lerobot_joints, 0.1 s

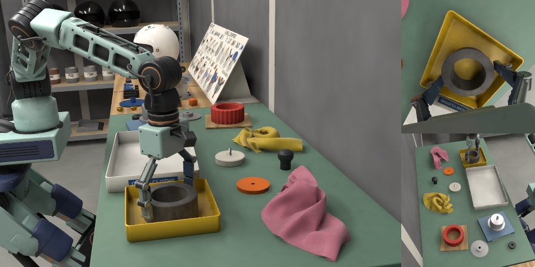R joints 74 56 41 66 -35 70 8, 403 -502 33, 0 1 -100, -68 -73 -1, 131. Torso joints 231. Base. Camera 378 -1388 480, 11 94 -31, 99 -12 -4
{"j1.pos": 74.3, "j2.pos": 55.9, "j3.pos": 41.0, "j4.pos": 66.0, "j5.pos": -34.9, "j6.pos": 70.0, "j7.pos": 7.9, "grip.pos": 95, "t1.pos": 231.4, "forward.pos": 0.0, "left.pos": 0.0, "turn_left.pos": 0.0}

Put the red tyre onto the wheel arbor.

{"j1.pos": 74.2, "j2.pos": 56.0, "j3.pos": 40.9, "j4.pos": 65.6, "j5.pos": -34.9, "j6.pos": 70.2, "j7.pos": 7.8, "grip.pos": 95, "t1.pos": 231.4, "forward.pos": 0.1, "left.pos": 0.0, "turn_left.pos": 0.0}
